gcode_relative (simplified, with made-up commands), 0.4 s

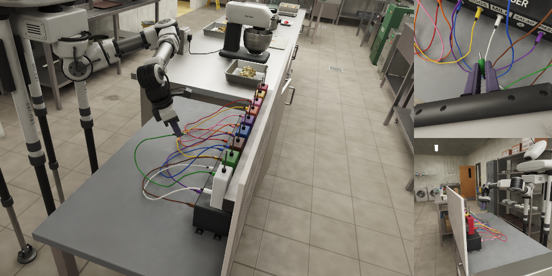R 683 -77 169, 33 24 -91, 56 -83 -1, 10. Base. Camera 1002 -885 717, -22 81 -55, 95 31 9

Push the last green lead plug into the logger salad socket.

G91 G1 X39.7 Y-47.2 Z-41.4 A-0.2 B0.1 C-15.3 S0.4
